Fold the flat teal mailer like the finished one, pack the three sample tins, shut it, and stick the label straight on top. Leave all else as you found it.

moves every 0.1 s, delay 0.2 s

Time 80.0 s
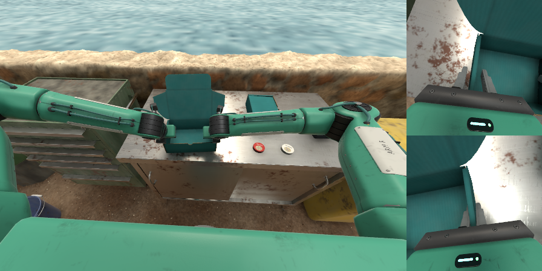C548 R513630364498585553600500505009e605566323 L458618354499584554600500502034e373537311 E503549

L506468489496516503500
L507469496495517503500
L508471501495517503504
L509473505495518503500
L508474508496518503503e502486495
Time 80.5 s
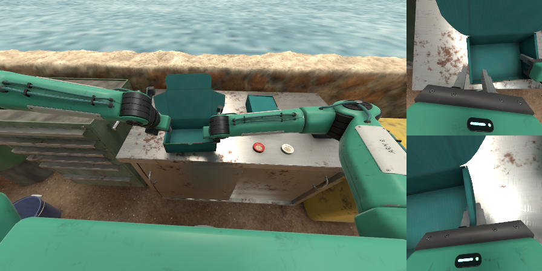C548 R513630364498585553600500504009e605565324 L461600350509588546596504473037e369526304 E503549

L509474511496518503500
L509474513495518503503
L509475515495517503500
L510475516496517503500
L510475517496518503500
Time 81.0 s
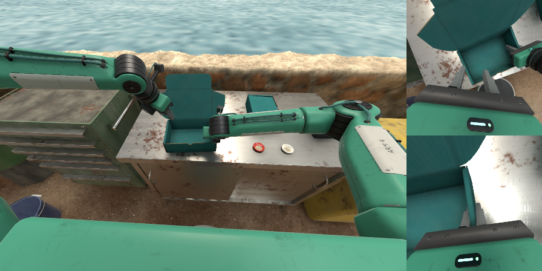C548 R513630364498585553600500504009e605565323 L465586357518593533581505442043e371520303 E503549

L510474517495518503506
L510474517495518503500
L510474517496518503503e520493514
L509473517496517503500
L509473517496517503505
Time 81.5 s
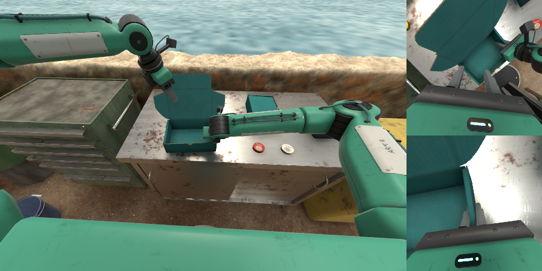C548 R513630363498585553600500504009e605565323 L470572367521596517557502418052e379518309 E503549

L509476519496518503500
L509479521496518503507
L508486524496517503500
L507494528496517503506e536503520
L506501531496518503500e539506521
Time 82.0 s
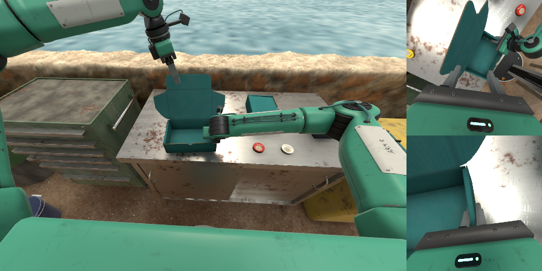C548 R513631363498585553600500504009e605565323 L475560379519598501526496404064e393517318 E503549

L505504529496516503500
L503503518498510502500
hold
hold
hold
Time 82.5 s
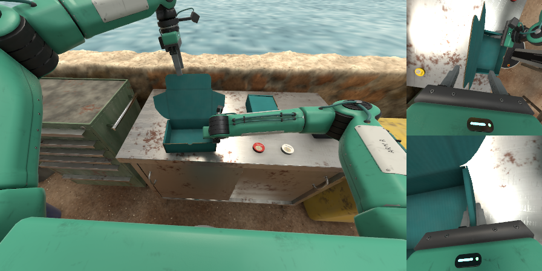C548 R513630363498585553600500504009e604565323 L477561390515599491503491401070e407519325 E503549

hold
hold
L503517499
L506533499500500500487
L506537498e501515506
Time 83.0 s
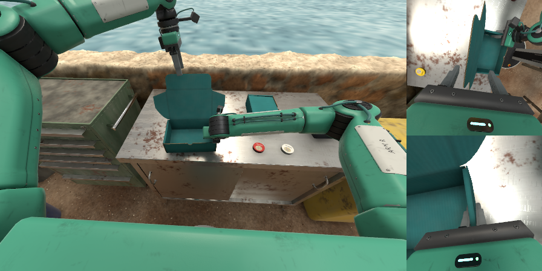C548 R513630363498585553600500504009e605565323 L477564390514599492504491400070e407520326 E503549

L505531497
L503517497
L501505498
hold
L500499499500500500460
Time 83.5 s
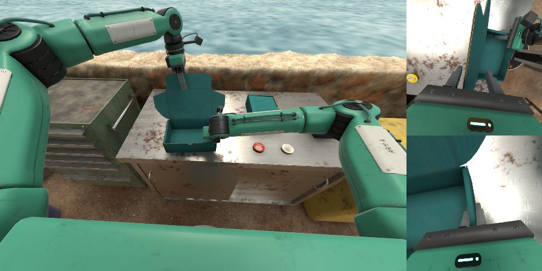C548 R513630363498585553600500504009e605565323 L479577390514599492504491400057e406525328 E503549

L500499499500500500460
L500499499500500500460
L500499499500500500466
hold
hold
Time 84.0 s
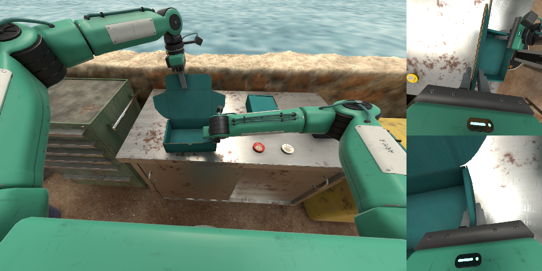C548 R513630363498585553600500504009e605565323 L479577390514599491504491401003e406525328 E503549

L500500500502500500500
L500501504508500501500
L500504509515500501500
L499510517518500501500
L498515524519499501500e496503500
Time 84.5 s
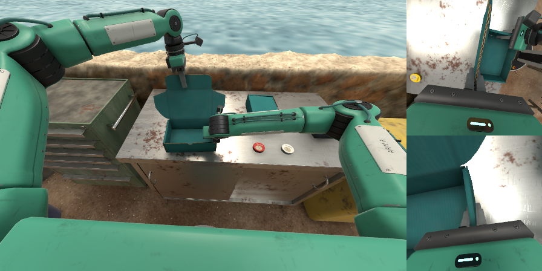C548 R513630363498585552600500503009e604565323 L479578392514599501503501400002e404525327 E503549

L499520525519499501500e496504500
L499522522519500501500e496505500
L499523517519500501500
L499523513519499501500
L499520509518499501500
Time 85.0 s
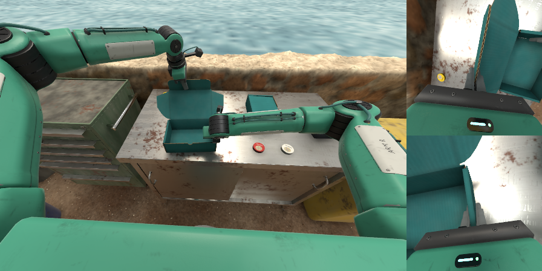C548 R513631363498586551600500504009e604565323 L479588404513592536503536407002e400526326 E503549

L500517505517500501500
L500515502517500502500
L501513501517500501500e499504501
L501509500510500501500
L501502497
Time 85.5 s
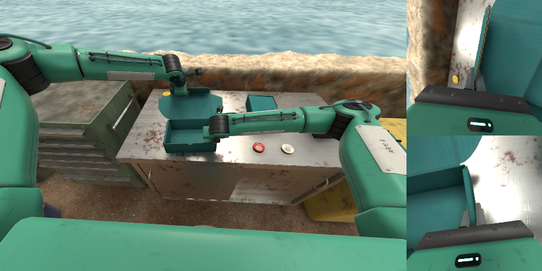C548 R513631363498586551600500504009e605565323 L479596408512575565503565424002e396529325 E503549

L501487489495499500500
L501472480491499500500
L501467473
L501471469e493481489
L501476466504499501500
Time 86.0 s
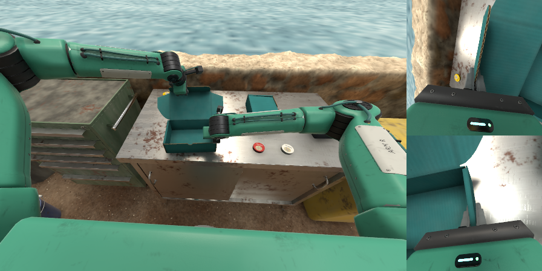C548 R513631363498585552600500504009e605565323 L479587401512578561503561421002e394523322 E503549

L502480464508500501500
L502485461509500501500
L501489463508499501500e493491491
L501494476e498493495
R501502501503501500525 L501498492501500500534
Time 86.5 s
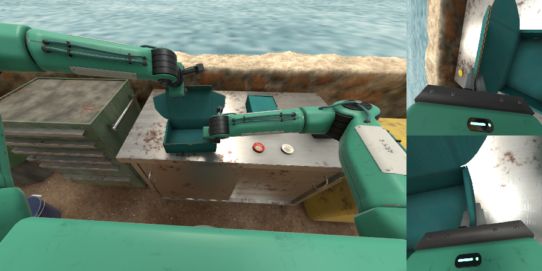C548 R513630363498585552600500504009e605565323 L480577382512569571503571430002e388516315 E503549

hold
R501503501501500500500 L500500500
L500499499
hold
R501504500
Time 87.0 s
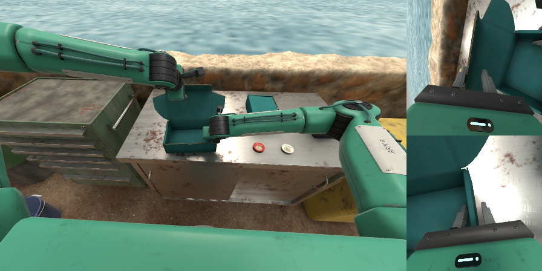C548 R513630364498584553600500505034e605565324 L480577380512569572503572431036e387515314 E503549

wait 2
R501488490 L498486485
R502472480 L496474472499500500500
R501462475 L493472470496501497500
R502463475e504480499 L490478477492502494500
R507469480499495498500 L484488490489502492500
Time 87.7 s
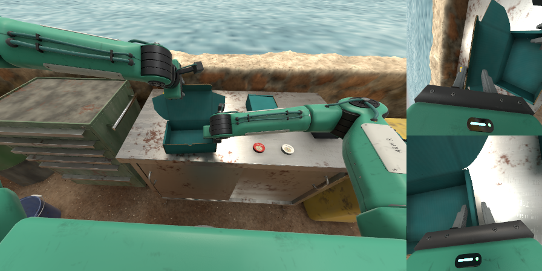C548 R513620356498584554600500504034e606561323 L478568371513570570503570429036e382512308 E503549

R514475485497488496505 L479495499486502490504
R524484491495485495500 L477499504485503489500e473518484
R534492496495484495507 L477500505485503489504
R540498498495483495500 L478501505485503489500
R543500498495483495507e541495467 L479503507486503489500
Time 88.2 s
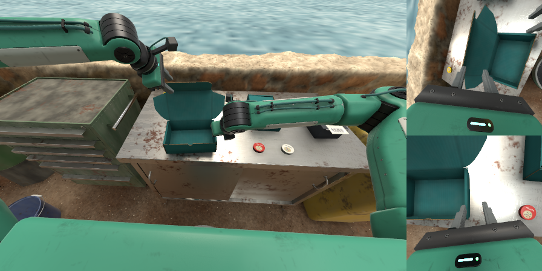C548 R524609350493587548597494525046e620552315 L467565370531582549511548413043e368519299 E503549

R544502497495484495500e539494465 L478505508486503489500
R545503497495484495507e535496464 L478506508485503489505
R544503496495484495500 L479507509485503489500
R543502496495484495506 L480509510486503490500
R541502495496483494500 L480510511486503490500
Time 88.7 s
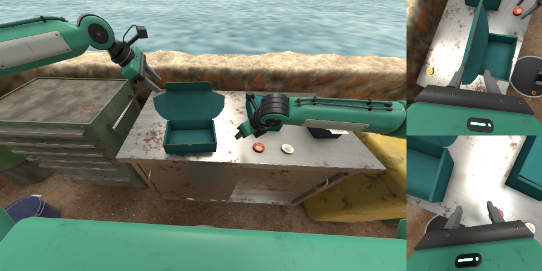C548 R548610349487592536583490555060e641550295 L455568375551583523513519403048e361531296 E503549

R539502495496483494505 L480511511486503489504
R537502496495483495500 L480512511486503489500e505515511
R534502496495484495504 L480513512485503489500e508515514
R533502496495484494500 L480513513485503489500e511515517
R532502496495483494504 L482513512487503490500
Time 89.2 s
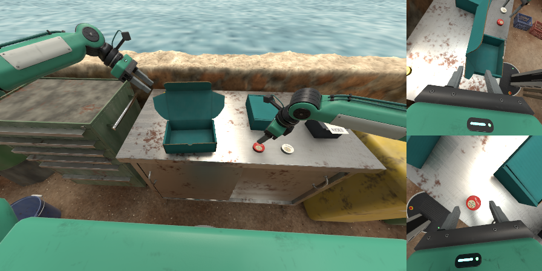C548 R569611347487596524560489579075e652550280 L443575382568573497508489401052e362540301 E503549

R529502497496483495500 L489508506492502494500
R528502497496483495503
R528501497495484494500
R527501497495484494500e501495497
R525502499495483494500e500497500
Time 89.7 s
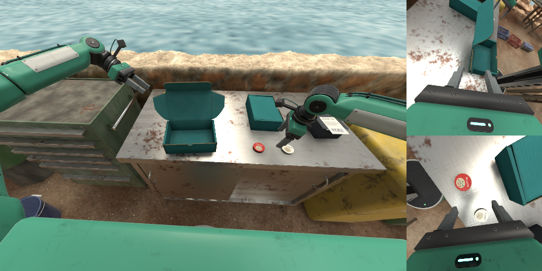C548 R586613346491599511531492595082e655551273 L438578385575565486503476403052e365545305 E503549

R524501500496483495500
R523502499496484495500
R521501498496485495500
R513500499497491496500
hold
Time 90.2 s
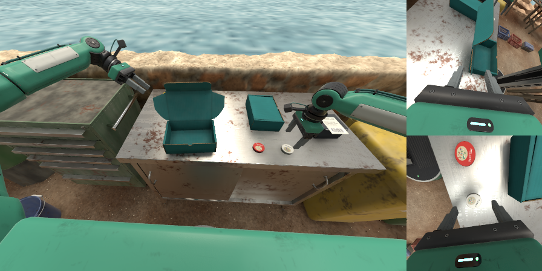C548 R599614346499600501499499600082e656551271 L438579385575565486503476403052e365545305 E503549

hold
hold
L500499499
R500501498
R499515497
R499530496500500500497
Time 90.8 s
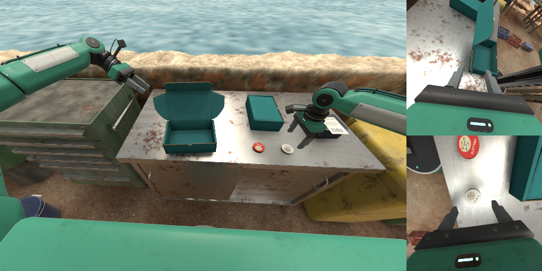C548 R600614346500600500497500600082e656551271 L438578385575565486503476403052e365545305 E503549

R500535497e498506505
R500532498
R500522499
R500513498500500500460
R500506499501500500460
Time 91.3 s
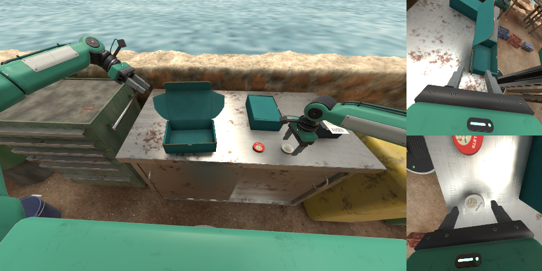C548 R600630345500600499497501600079e655554273 L438578385575565486503476403052e365544305 E503549

R499503499501500500460
R499502499500500500490
R500502499500500500490
R500502499500500500490
hold
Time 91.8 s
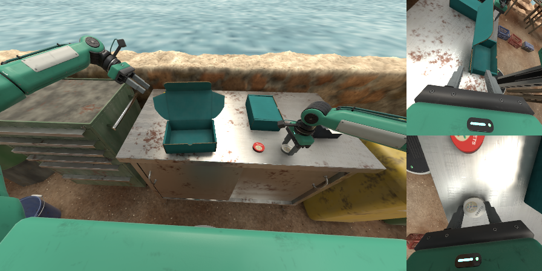C548 R600632345500600500497500600051e655554273 L438578385575565486503476403052e365544305 E503549

hold
hold
R493486500
R484471501
R469471501
R457479501
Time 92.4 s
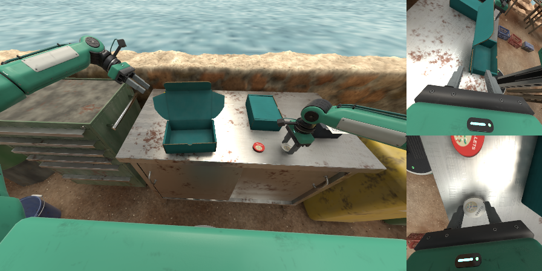C548 R596626345500600500497500600051e654553274 L438578385575565486503476403052e365544305 E503549

R450486501e481490534
R449488501
R450488500
R450489499
R450490499
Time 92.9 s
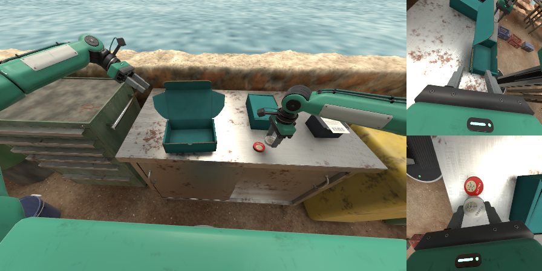C548 R570617346501600500497500600051e644548291 L438577385575565486503476403052e365544305 E503549

R450490500e470493534
R450491501500500501500e466493534
R450492501e465496532
R450493502e461496531
R450492503
